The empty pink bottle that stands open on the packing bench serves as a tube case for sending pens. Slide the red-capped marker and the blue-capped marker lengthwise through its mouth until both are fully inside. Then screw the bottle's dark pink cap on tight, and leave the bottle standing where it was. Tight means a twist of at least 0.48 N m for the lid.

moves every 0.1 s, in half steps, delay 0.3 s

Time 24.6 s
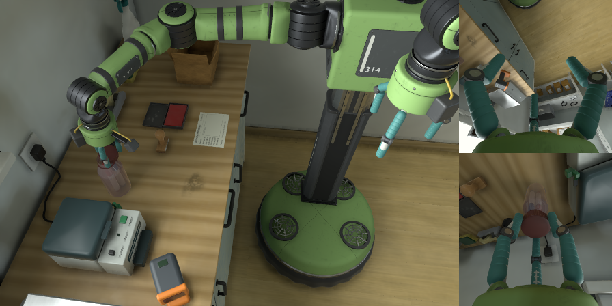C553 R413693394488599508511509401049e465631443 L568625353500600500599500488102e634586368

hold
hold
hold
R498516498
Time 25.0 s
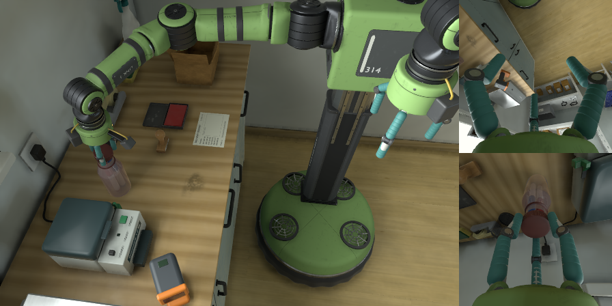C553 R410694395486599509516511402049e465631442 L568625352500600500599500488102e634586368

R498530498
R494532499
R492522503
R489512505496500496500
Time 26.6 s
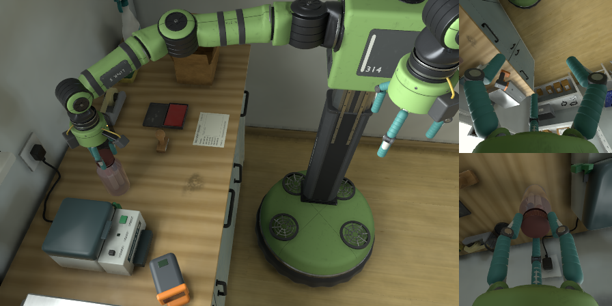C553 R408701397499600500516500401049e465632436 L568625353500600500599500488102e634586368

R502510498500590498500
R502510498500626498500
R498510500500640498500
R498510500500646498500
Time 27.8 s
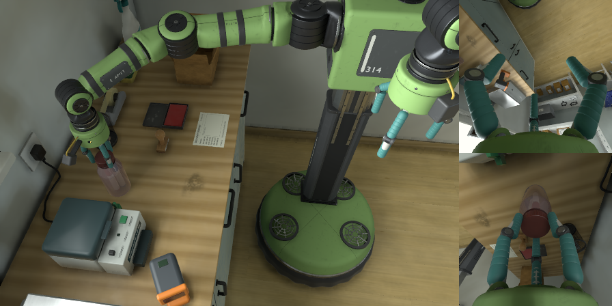C553 R408701396500600500401499486048e465633435 L568625353500600500599500488102e634586368

R560440484500470498500 L406594536522484557500
R599440476500446500500 L399602544525482563500
R624442473500432500500e504510579 L395604545527482565500e524564464
R640448469500424500500 L391604545529482565500e521602458
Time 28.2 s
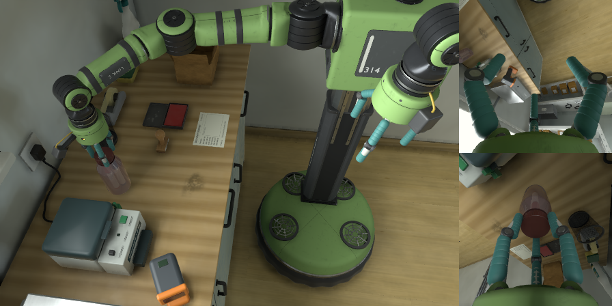C553 R410697396500600500400500506048e465632438 L559634355484599505598516493102e636590365

R646454467500420500500 L389606544531484566500e512622459
R648458465500418498500 L389608544533486566500e506648460
R650458466500418498500 L391606543535486566500e491648475
R653458464500418498500e500498500 L395606543535488566500
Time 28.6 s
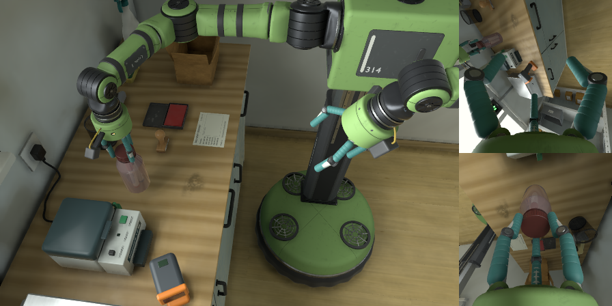C553 R429688391499600500405499470048e465632450 L542651362451586515587549507102e640602358

R652460468500418498500 L397606543535488564500
R646462467500420498500 L401604542535490564500
R644464469502422498500 L407604538534492560500e462724556
R644466467502422498500 L427586526527492547500e466698571
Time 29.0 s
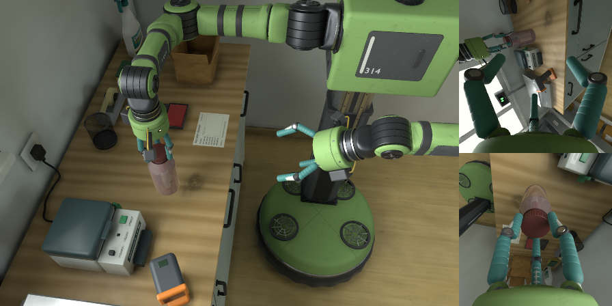C553 R453681386499600500427499431048e466634454 L524668369423559525564573524102e638626353

R644466465502422498500 L452564515520494534500e475646568
R622472473502436498500 L475536507e485588547
R586480483500454498500 L490520503
R549488491
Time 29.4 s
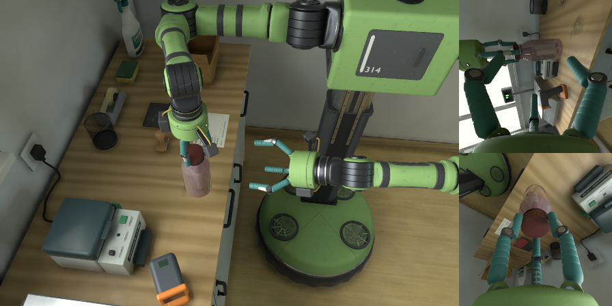C553 R476675380499600500463499407048e465631450 L510683375409528530538583541102e633659359

R523494496500488498500
L498502502500498500500
hold
L502500500
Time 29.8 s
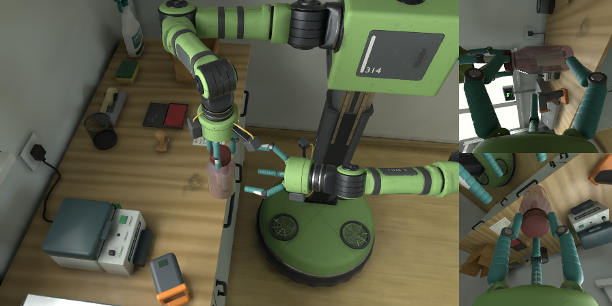C553 R490672377499600500487500401048e465628442 L508686376407521530533584544102e631670365

hold
hold
Le499484492
Le498474486
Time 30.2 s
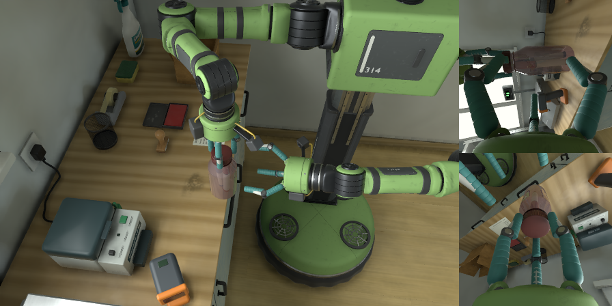C553 R491672377500600500489500401048e465628441 L508686376407521529533583544102e631670365

Le498466482
Le496468483
Le496468485
L485516504
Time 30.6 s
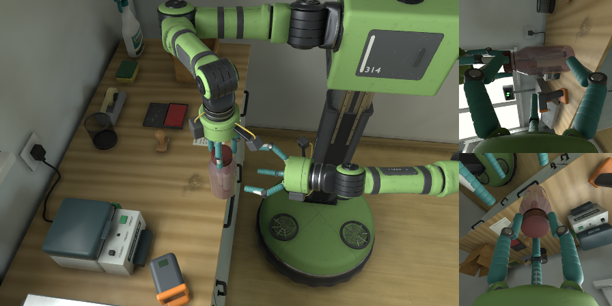C553 R491672377500600500489500401048e465628441 L508686376407521529533584544102e631668364

L460542514
L437560522
L423560526
L421548526
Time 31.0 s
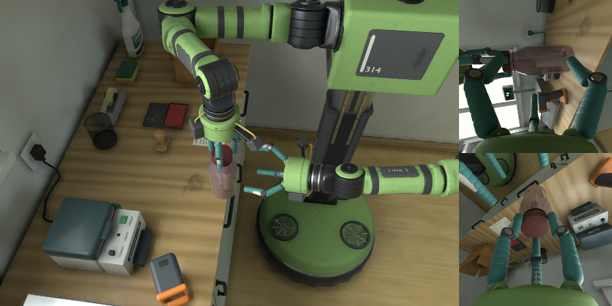C553 R491672377500600500489500401048e465628441 L507687376407521529532584544102e630663362

L427532524
L442518520e436502537
L456508513
L473502509
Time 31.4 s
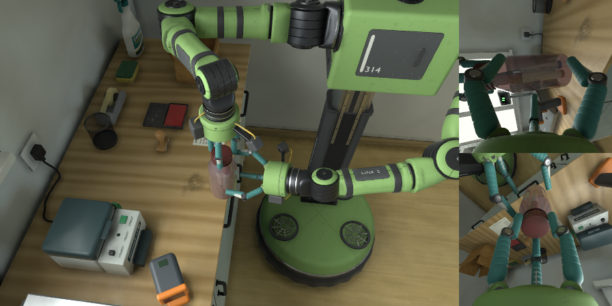C553 R490672377500600500489500401048e465628441 L495696380407521529533584544102e618671370

hold
hold
hold
Le497490494
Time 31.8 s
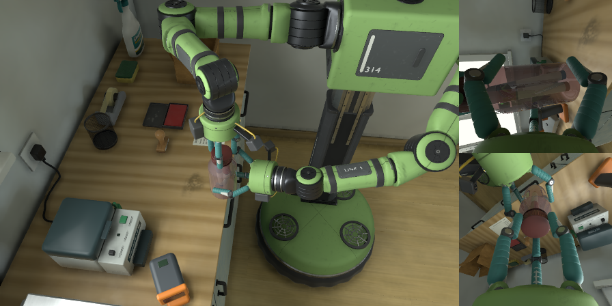C553 R491672377500600500489500401048e465628441 L488698382407521529533583544102e609671376

L500500500500500500482
L498500500
hold
R500498498498500498500 L498500502
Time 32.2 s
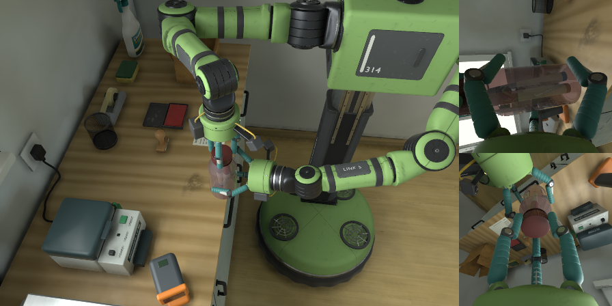C553 R491672377500600500489500401048e465628441 L488698382407521529533583544101e609670376

hold
hold
hold
hold
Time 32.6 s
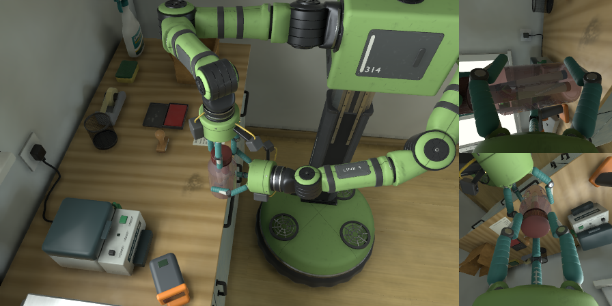C553 R490672377499600500488500401048e465628441 L488698382407521529532584544096e608669376

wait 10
R502498498498538500500
R502498498498578500500
R502498498498610500500
R502498498498624500500
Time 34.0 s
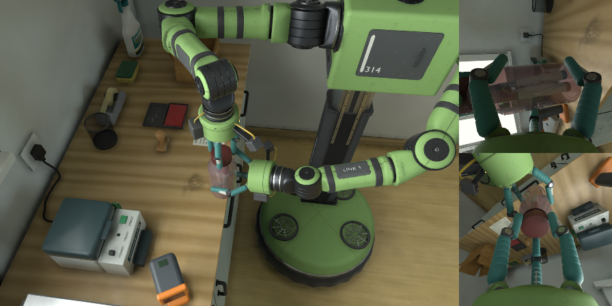C553 R490672377500600500488500401048e465628441 L488698382407521529532584544096e608669376

R502498498498628498500
R502498498498628498500
R502498498498628498500
R502498498498628498500
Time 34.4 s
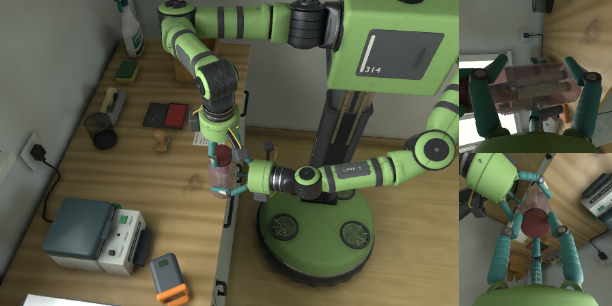C553 R490672377499600501443500418048e465628441 L488698382407521529532584544096e608670376

R502498498498628500500
R502498500498630500500
R502498500498630498500
R502498498498630498500
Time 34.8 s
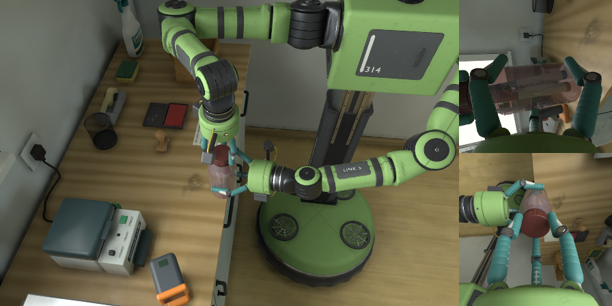C553 R490672377500600500403500474048e465628441 L488698382407521529532583545096e608670376

R502498498498628498500
R502498498498628498500
R502498498498628498500
R502498498498626498500
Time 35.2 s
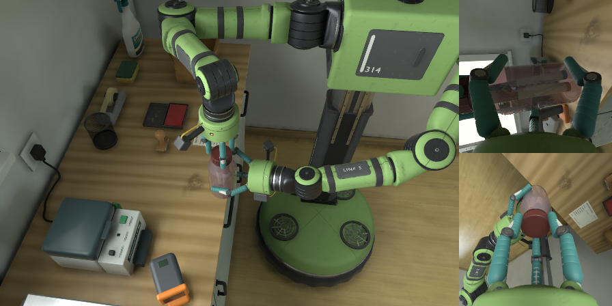C553 R490672377499600500410499544048e465628441 L488698382407521529532584545096e608670376

R502498498498620498500
R502498498498606498500
R502498498498576498500
hold
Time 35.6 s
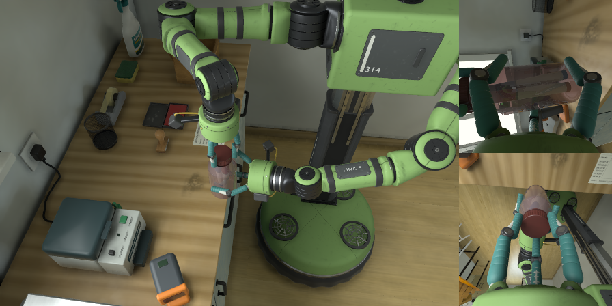C553 R490672377499600501460499591048e465628441 L488698382407521529532584544096e608670376

hold
L494502501
hold
hold
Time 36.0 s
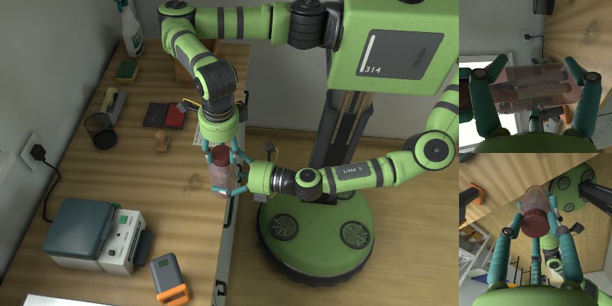C553 R490672377500600501503499600048e465628441 L488697382407519531532584544096e608670376

hold
L496502502500496496510
hold
hold
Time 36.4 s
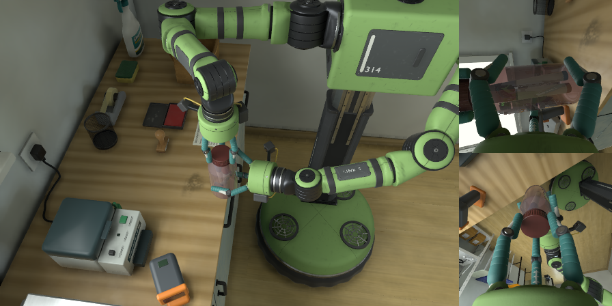C553 R490672377500600501505499600048e465628441 L488697382407519531532584544096e608670376

hold
R494498503 L508500497
R483498506 L525500493
R460496514500510500500 L548500487
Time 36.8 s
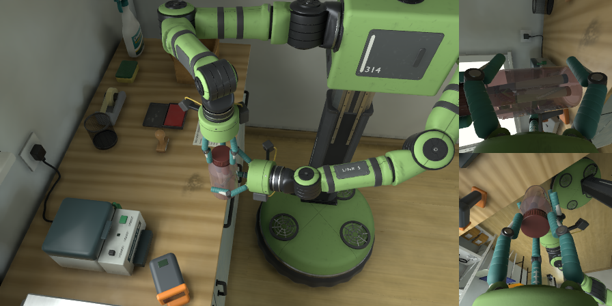C553 R490672377500600500508500600048e465628441 L487698382407521530533583544102e608670376

R432492519500526500500 L568500481
R401490526500544502500 L579500478
R374494531500560502500 L581500474
R355504537500570502500 L575500478
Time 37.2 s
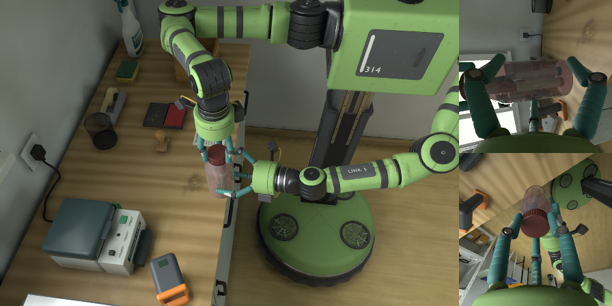C553 R487672378501600500510500599048e465629443 L492698381407521529533583545102e611670374

R345512538500576500500 L564500481
R343520540500578500500 L546500487
R343526538500578502500
R343532538502576502500
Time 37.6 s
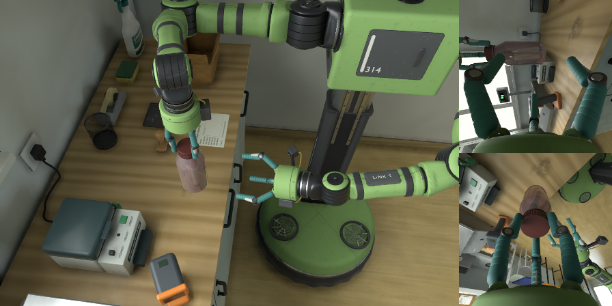C553 R467672383500600500542500591048e465630451 L505698377407521529533583545102e624670368

R345538536502576502500
R348548534502578502500
R352558533500578502500
R362574530500578504500
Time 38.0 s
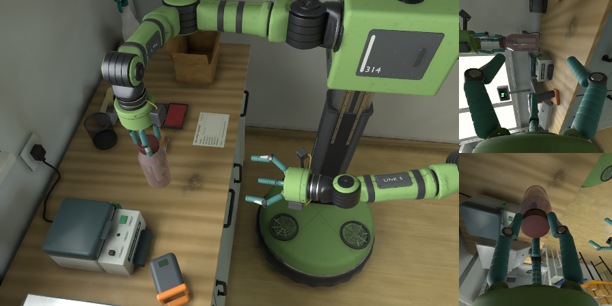C553 R442676389501600500576499565048e466630454 L509698376407521529533583545102e630670366

R376592527500578504500
R403594522502568504500
R438576514502550504500
R469554507502530504500 L502498500
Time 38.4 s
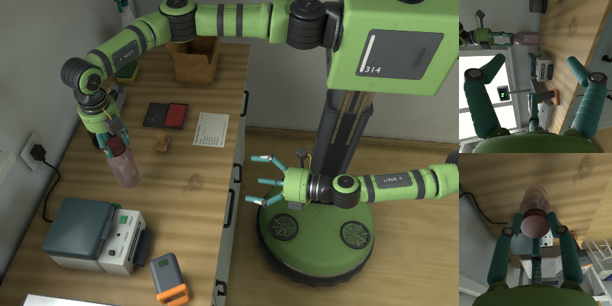C553 R418686394502600500596499527048e465630447 L509698376407521529533583545102e630670366

R490538501
R498528500
R502522498
R500516498
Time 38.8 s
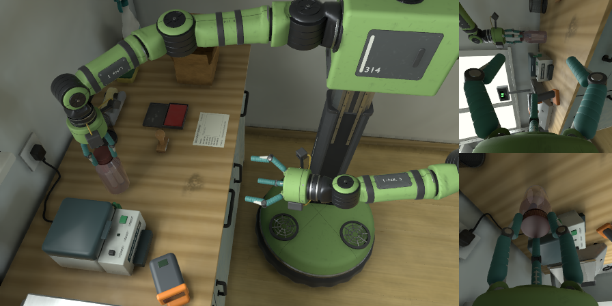C553 R408698396500600500600500500048e465632437 L509698376407521529533583545102e630670366

hold
R500504500500500500520
L500500500
hold
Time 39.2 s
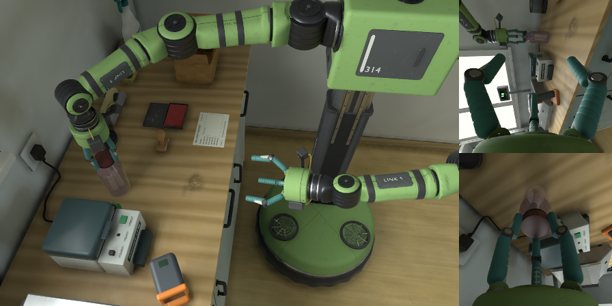C553 R408702396500600500600500499048e465634436 L509698376407521529533583545102e630670366

hold
R500488500
R500466500
R500438500
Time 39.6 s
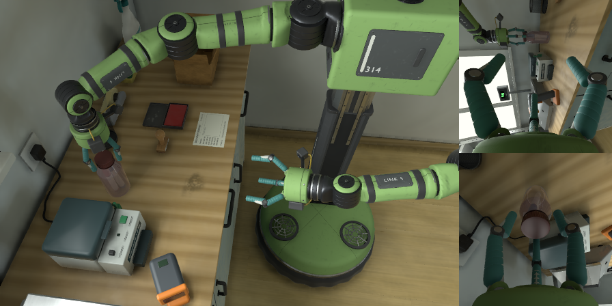C553 R408702396500600500600500499068e465634436 L509698376407521529533583545102e630670366

R500414500
R502402500
R502406500
R500428502500500498500
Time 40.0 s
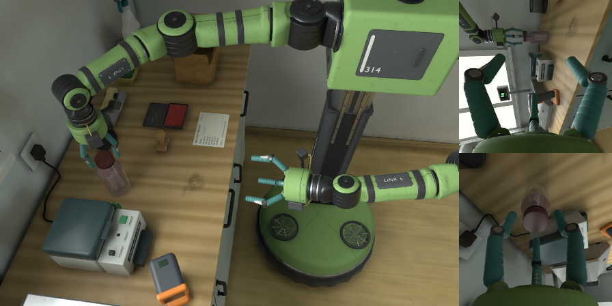C553 R408696396500600500600500499068e465633437 L509698376407521529533583545102e630670366

R500458502
hold
R500494500
hold
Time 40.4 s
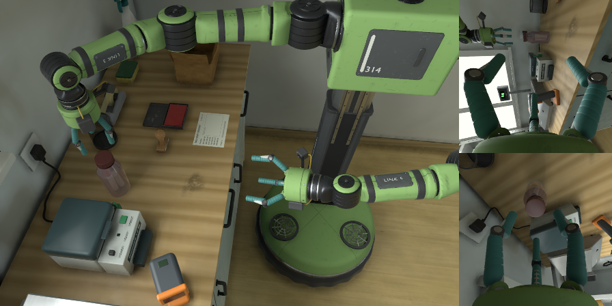C553 R408682396500600500600500499068e465630438 L509698376407521529533583545102e630670366

hold
hold
hold
hold
